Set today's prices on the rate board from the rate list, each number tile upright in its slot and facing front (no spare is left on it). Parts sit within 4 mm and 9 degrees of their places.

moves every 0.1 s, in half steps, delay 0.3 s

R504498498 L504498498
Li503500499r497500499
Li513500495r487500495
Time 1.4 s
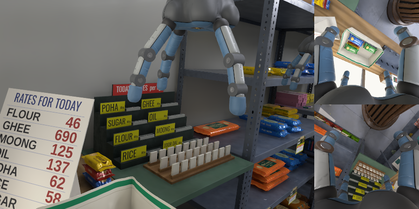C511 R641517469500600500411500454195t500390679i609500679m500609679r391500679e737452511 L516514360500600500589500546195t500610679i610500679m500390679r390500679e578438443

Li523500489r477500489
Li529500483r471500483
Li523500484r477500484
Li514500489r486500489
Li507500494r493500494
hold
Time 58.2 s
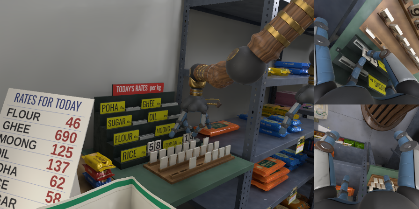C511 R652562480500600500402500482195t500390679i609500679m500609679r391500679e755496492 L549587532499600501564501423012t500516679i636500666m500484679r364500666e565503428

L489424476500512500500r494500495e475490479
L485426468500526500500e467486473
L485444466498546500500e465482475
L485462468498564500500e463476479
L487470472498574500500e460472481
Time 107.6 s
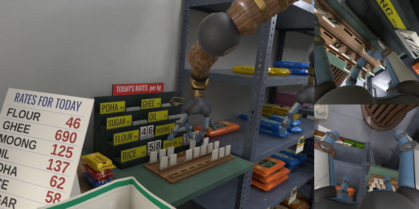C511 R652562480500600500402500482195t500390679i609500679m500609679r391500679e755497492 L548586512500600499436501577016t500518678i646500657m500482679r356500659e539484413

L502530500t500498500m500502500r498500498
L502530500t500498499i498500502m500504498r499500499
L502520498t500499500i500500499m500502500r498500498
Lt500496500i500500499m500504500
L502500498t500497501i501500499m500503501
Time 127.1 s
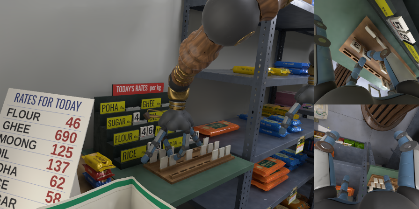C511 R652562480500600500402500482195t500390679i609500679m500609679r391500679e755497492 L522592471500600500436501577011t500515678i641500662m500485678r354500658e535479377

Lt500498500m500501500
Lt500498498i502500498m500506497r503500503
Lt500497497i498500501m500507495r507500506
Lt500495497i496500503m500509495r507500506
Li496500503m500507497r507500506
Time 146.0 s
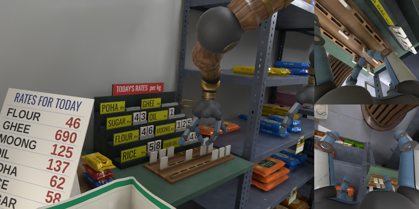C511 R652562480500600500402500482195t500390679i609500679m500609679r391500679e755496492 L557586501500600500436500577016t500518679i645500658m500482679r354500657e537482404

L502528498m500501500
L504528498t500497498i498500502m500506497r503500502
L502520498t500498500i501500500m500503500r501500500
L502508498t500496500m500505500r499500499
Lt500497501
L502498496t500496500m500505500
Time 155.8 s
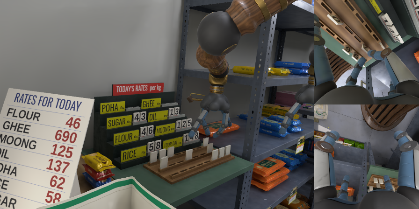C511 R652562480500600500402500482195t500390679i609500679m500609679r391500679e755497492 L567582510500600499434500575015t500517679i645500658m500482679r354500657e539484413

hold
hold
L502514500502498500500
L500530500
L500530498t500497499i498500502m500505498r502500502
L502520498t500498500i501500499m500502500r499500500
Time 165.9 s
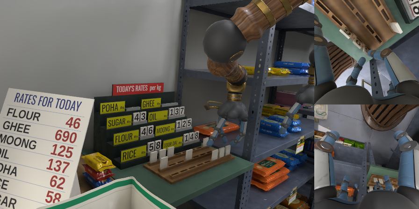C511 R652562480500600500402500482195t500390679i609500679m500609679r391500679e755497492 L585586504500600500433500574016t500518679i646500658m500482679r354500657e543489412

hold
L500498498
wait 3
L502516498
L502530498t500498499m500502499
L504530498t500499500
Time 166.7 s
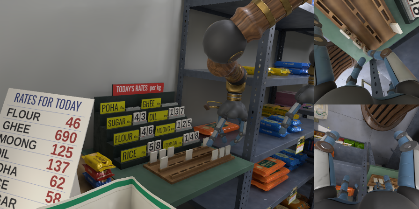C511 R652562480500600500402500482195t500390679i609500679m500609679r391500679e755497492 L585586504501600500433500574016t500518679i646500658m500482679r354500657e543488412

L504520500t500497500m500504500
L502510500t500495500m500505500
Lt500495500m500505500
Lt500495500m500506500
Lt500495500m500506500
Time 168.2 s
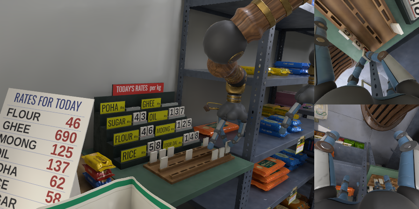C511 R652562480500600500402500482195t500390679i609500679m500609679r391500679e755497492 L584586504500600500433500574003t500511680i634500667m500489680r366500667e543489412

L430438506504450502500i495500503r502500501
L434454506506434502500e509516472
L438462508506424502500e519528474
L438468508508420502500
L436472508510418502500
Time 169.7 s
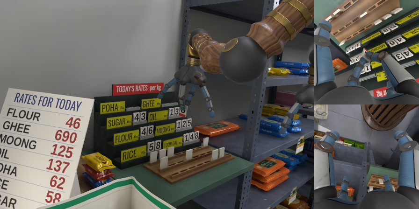C511 R652562480500600500402500482195t500390679i609500679m500609679r391500679e755497492 L532552511490599514451507413003t500511680i626500672m500488680r374500671e551499399

L432486508518418492500e513510522
L426486510518422492500e505502526
L416484512518428492500e495492528
L408486514514444494500e479478529
L400486515510464498500e465464531
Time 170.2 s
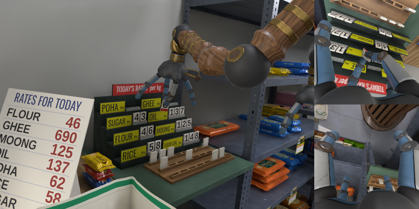C511 R652562480500600500402500482195t500390679i609500679m500609679r391500679e755497492 L512548514485597519528523407003t500511680i626500672m500488680r374500671e556503403

L400490515508480500500e459454533
L406496516504492502500e459452533
L430502512502498502500
L458506509
L482502504
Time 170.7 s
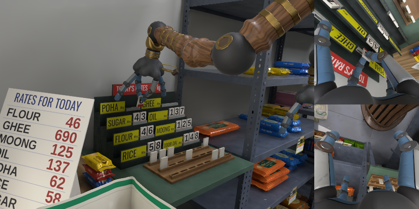C511 R652562480500600500402500482195t500390679i609500679m500609679r391500679e755497492 L485546518482596522563528427003t500511680i626500672m500488680r374500671e550496411

R504498498 L498498502
hold
hold
hold
L502500498
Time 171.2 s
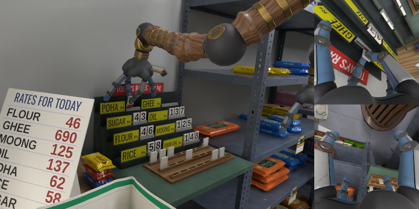C511 R652562480500600500402500482195t500390679i609500679m500609679r391500679e755497492 L477548520482596522563529428003t500511680i626500672m500488680r374500671e545490416

L504504498500498498500
L504506500498498498500
L502504500
L500502500504500504500
L500502500512500510500
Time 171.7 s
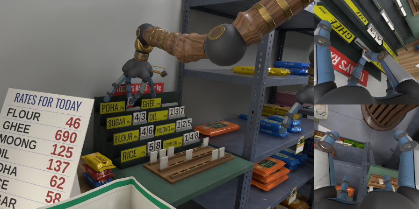C511 R652562480500600500402500482195t500390679i609500679m500609679r391500679e755497492 L477549520482596522564528428003t500511680i626500672m500488680r374500671e545490416

L500502500516500512500
L500500500518500514500
L498500500518500514500
L500500502516500512500
Lm500511494
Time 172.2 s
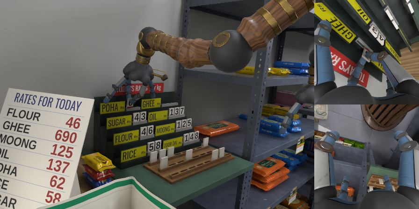C511 R652562480500600500402500482195t500390679i609500679m500609679r391500679e755497492 L476550521476593529561538431003t500510680i626500672m500488680r374500671e548494413

L502498500
L502498500502500502500
hold
hold
Lt500497499m500509495
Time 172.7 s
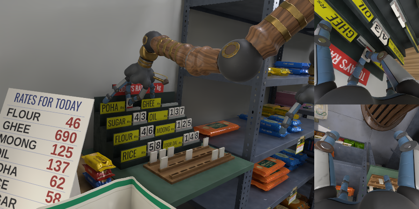C511 R652562480500600500402500482195t500390679i609500679m500609679r391500679e755497492 L475550522470588537559547434003t500510679i626500672m500487681r374500671e553500409

Lt500499499m500503498
Lt500501500m500499500
Lt500502500m500499500
Lt500502500m500499499
Lt500503500m500498499
Lt500505500i504500498m500496499r497500498
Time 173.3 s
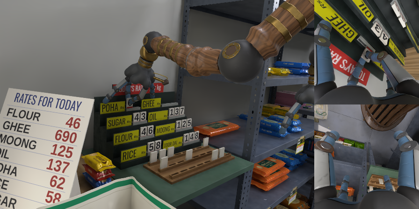C511 R652562480500600500402500482195t500390679i609500679m500609679r391500679e755497492 L475550522469588537558548435005t500510679i626500672m500485682r374500671e554500408

Li511500493m500498499r489500493
Lt500502500i514500490m500500499r487500491
Li513500490m500502499r488500492
L504496494t500502500i510500492m500500499r490500493
L517486480498504502500r493500495
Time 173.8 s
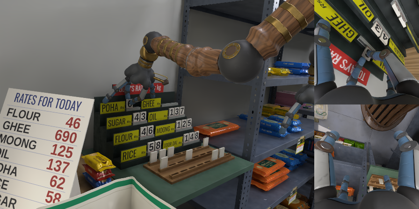C511 R652562480500600500402500482195t500390679i609500679m500609679r391500679e755497492 L475550522469588537558548435014t500516679i630500670m500482680r370500669e554500408

L533476465494510504500r496500497e507510472
L545482451488524506500i501500499e511512460
L551494445482540510500i501500499e511512456
L547504451476556513500r499500499e499502460
L537508461470568517500r498500498e481488467
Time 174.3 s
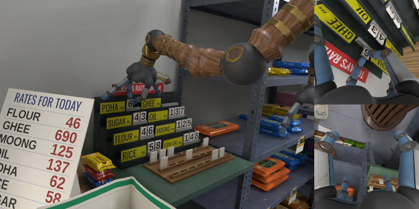C511 R652562480500600500402500482195t500390679i609500679m500609679r391500679e755497492 L479548518469588536555548432016t500518679i645500658m500483679r355500659e555502405

L533512465468576517500e471476471
L533514467468580515500e465470471
L531516467468582513500
L531518467470584513500r497500497
L531518467472584511500
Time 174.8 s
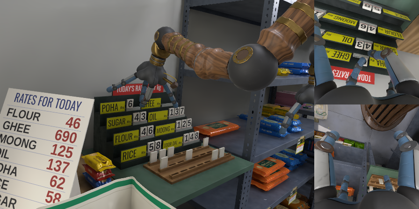C511 R652562480500600500402500482195t500390679i609500679m500609679r391500679e755497492 L490549506474592531503533406016t500518679i646500658m500482679r356500659e555502393

L531520469472584509500
L531522469474584507500e456454485
L529526471476584505500
L527526473478584503500
L527528473480586501500
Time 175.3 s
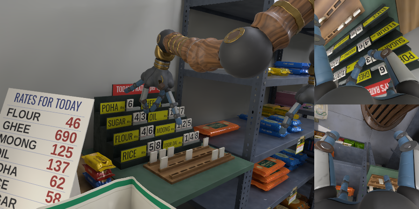C511 R652562480500600500402500482195t500390679i609500679m500609679r391500679e755497492 L498555498483596521431503428016t500518679i646500658m500482679r356500660e547494385

L525530475480586499500
L523532475482586500500
L523532479484586498500
L525538479486584496500
L523554479488574496500
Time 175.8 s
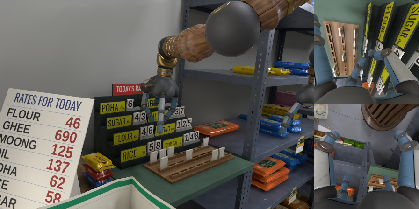C511 R652562480500600500402500482195t500390679i609500679m500609679r391500679e755497492 L505564490492599511400492503016t500518679i646500658m500482679r356500660e537483382

L523566477490562496500
L518566482494542496500
L510556490498522498500
L506532494
hold
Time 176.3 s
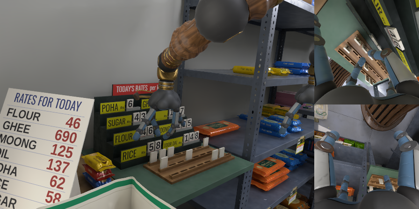C511 R652562480500600500402500482195t500390679i609500679m500609679r391500679e755497492 L512578484499600501428499570016t500518679i646500658m500482679r356500660e533477385

hold
hold
L502514500
L502530500t500498499m500501499r498500498
L504530500m500501500r497500497
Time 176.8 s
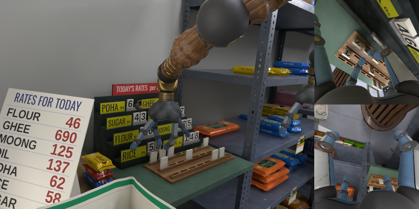C511 R652562480500600500402500482195t500390679i609500679m500609679r391500679e755497492 L513586483500600500436500577016t500518679i646500658m500482679r356500660e534479387

L502520498t500496500m500503500r498500498
L502508496t500495500m500504500r497500497
Lm500505500
Lt500495500m500505500
L502498498t500495500m500505500
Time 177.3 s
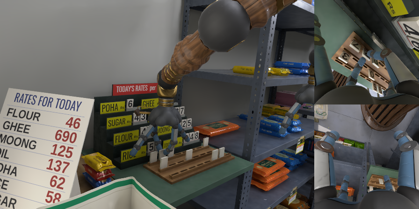C511 R652562480500600500402500482195t500390679i609500679m500609679r391500679e755497492 L513592483501600500436501576013t500516679i646500658m500483679r357500660e536482389

Lt500498500m500501500
Lt500498497i498500502m500506496r498500498
Lt500497497i493500506m500508495r501500501
Lt500495497m500509495r503500503
Li492500506m500507497r504500503
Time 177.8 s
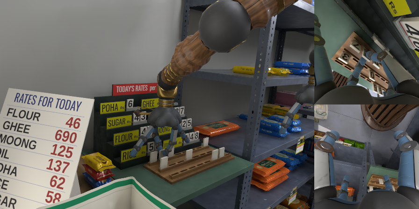C511 R652562480500600500402500482195t500390679i609500679m500609679r391500679e755497492 L513592483500600500436500576004t500511680i646500658m500487680r358500661e536482389

L502490498i492500506r504500503e494492506
L502472498i492500506r504500503
L502450500500494500500i492500505m500508496r505500503
L502428500502484502500
L500414502502472502500i496500502r504500503
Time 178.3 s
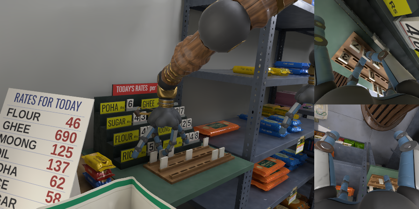C511 R652562480500600500402500482195t500390679i609500679m500609679r391500679e755497492 L513592483500600500436500576003t500511679i637500665m500488679r363500665e535481389

L496424506504454502500i497500502r505500503
L494444514506436500500
L492458518508424500500r502500501
L487462522508418500500r502500501
L487464524508416500500
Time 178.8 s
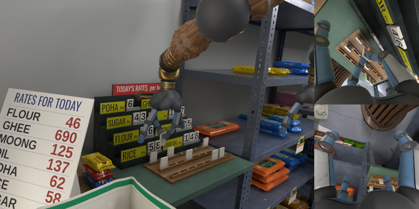C511 R652562480500600500402500482195t500390679i609500679m500609679r391500679e755497492 L512574484498600502420497560003t500511679i628500670m500489679r369500669e533477383

L487466524510416500500
L485470526510414500500e519526521
L485470526512414498500e519526525
L483472528514416498500e521528527
L483474530514416496500e521528531
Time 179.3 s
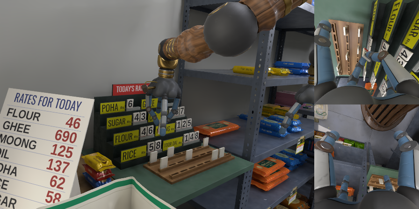C511 R652562480500600500402500482195t500390679i609500679m500609679r391500679e755497492 L508564490495600508401496487003t500511679i626500672m500489679r373500671e538485384

L483474532514416496500
L483474530514416494500
L483476530516416494500
L481478530518416494500
L481478532518416492500e517514536
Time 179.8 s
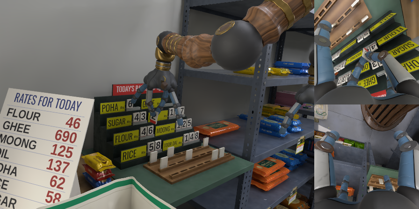C511 R652562480500600500402500482195t500390679i609500679m500609679r391500679e755497492 L502557499490599513442505419003t500511679i626500672m500489679r373500671e544492391

L481478534518416490500e513508538
L477478537520420491500e511506544
L473476543518428492500e505500548
L463476557514444494500e486478562
L456478569510464496500e472458571
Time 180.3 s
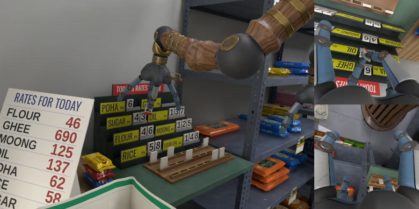C511 R652562480500600500402500482195t500390679i609500679m500609679r391500679e755497492 L496551508485597519520521404003t500511679i626500672m500489679r373500671e550498400

L460488561506482498500
L473498539504494502500
L488500518
L498496502502500502500
hold
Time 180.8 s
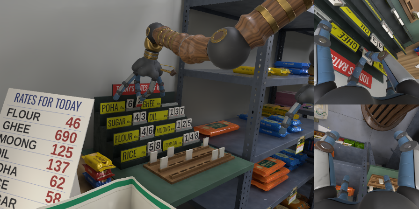C511 R652562480500600500402500482195t500390679i609500679m500609679r391500679e755496492 L486547524482596521562528426003t500511679i626500672m500489679r373500671e547491416

hold
hold
L504502500
L504506498
L502506498500498500500
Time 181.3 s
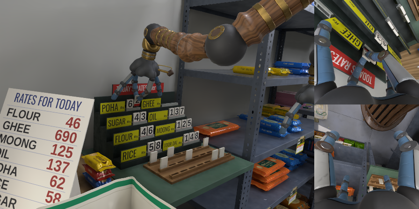C511 R652562480500600500402500482195t500390679i609500679m500609679r391500679e755497492 L484547526481596522562529427003t500511679i626500672m500489679r373500671e546490418

L500504498
L500502500506500504500
L500502500510500508500
L500502502514500512500
L500500502518500514500
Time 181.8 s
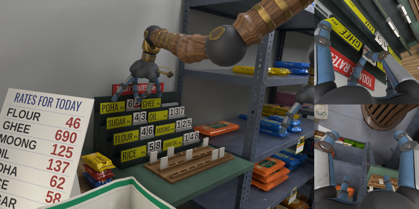C511 R652562480500600500402500482195t500390679i609500679m500609679r391500679e755497492 L484549526481596522563529428003t500511679i626500672m500489679r373500671e546490419

L500500500516500512500
L500500500514500510500
hold
L502498500504500504500
hold
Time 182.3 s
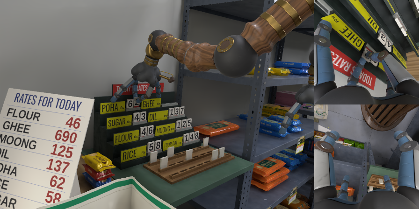C511 R652562480500600500402500482195t500390679i609500679m500609679r391500679e755497492 L483550527472590533559544432003t500510679i626500672m500488680r373500671e552498412

hold
L502498498500500500500t500498499m500508496
Lt500499500m500503499
Lt500501500m500499500
Lt500501500
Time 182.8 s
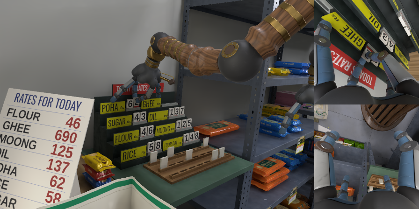C511 R652562480500600500402500482195t500390679i609500679m500609679r391500679e755496492 L482550528469588537557548434004t500510678i626500672m500487680r373500671e554500411

Lt500502500m500499499
Lt500503500m500498499
Lt500504499m500497499
hold
L504494496t500502500m500497500
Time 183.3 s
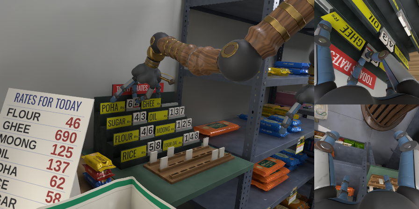C511 R652562480500600500402500482195t500390679i609500679m500609679r391500679e755496492 L482550528469588537557548434008t500512679i626500672m500485681r373500671e554500411

L512480490t500502501i509500494m500498500r491500494
L524470483498504502500t500502501i514500490r486500491
L551478469494510504500i515500489m500500499r485500490e513516472
L573496460490520506500i512500491m500501499r490500492e525526463
L579510460484538510500r494500495e525522465
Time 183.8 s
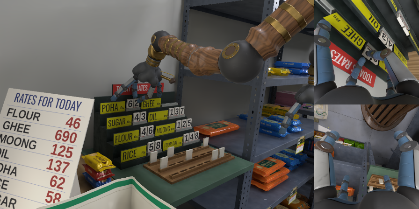C511 R652562480500600500402500482195t500390679i609500679m500609679r391500679e755497492 L484548527469588537557548433015t500516679i630500670m500481680r369500669e554500410

L575518466476554513500i504500497e511510468
L567524470470566515500e491496474
L561524474468574515500i501500499r499500499e477484475
L559522474468580515500e469476477
L559524472468582515500e465472479
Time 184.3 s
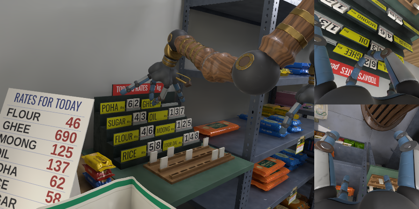C511 R652562480500600500402500482195t500390679i609500679m500609679r391500679e755496492 L502549518472590533526541412016t500517679i645500658m500482679r355500658e560506400

L559524472470582513500e460470481
L559524474472582511500e458464487
L559524474472584509500
L557526473472584507500i503500497
L557528475476584505500
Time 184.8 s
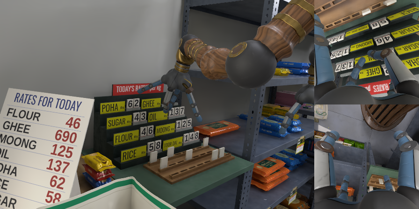C511 R652562480500600500402500482195t500390679i609500679m500609679r391500679e755497492 L518556511480595525452512413016t500517679i644500659m500482679r354500658e554501392

L559528476478586503500
L559526474478586501500
L557526475478586501500
L557528475482588500500
L557530475484588498500
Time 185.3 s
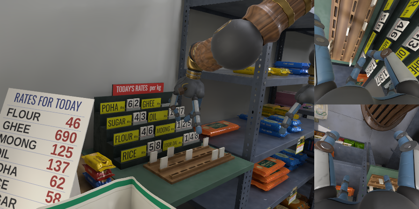C511 R652562480500600500402500482195t500390679i609500679m500609679r391500679e755496492 L534565504488598515404492474016t500517679i644500660m500482679r354500657e543491389

L561532474484584496500
L567536472486578494500
L577544468490562494500
L581550464492544496500
L569548470496524498500
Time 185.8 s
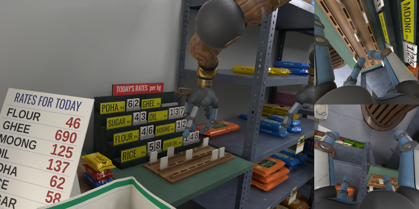C511 R652562480500600500402500482195t500390679i609500679m500609679r391500679e755496492 L550574497497600504416495554016t500517679i644500660m500482679r354500657e534480393

L549538477498510498500
L526520489
hold
L502498498
hold
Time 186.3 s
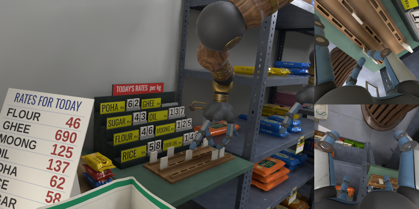C511 R652562480500600500402500482195t500390679i609500679m500609679r391500679e755496492 L567586490500600500436500577016t500517679i644500660m500482679r354500657e535481396

L502500498
L502514498
L502528498i502500498
L502530498t500497498i501500499m500505497r503500502
L502520498t500498500i502500498m500503500r501500500
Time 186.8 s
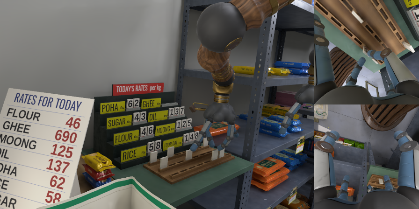C511 R652562480500600500402500482195t500390679i609500679m500609679r391500679e755496492 L567587490500600500435501576016t500517679i644500660m500482679r354500657e536482396

L502508498t500496500i503500497m500504500r499500499
Lt500497501
Lt500496500m500504500
Lt500495500m500505500
Lt500495500m500505500
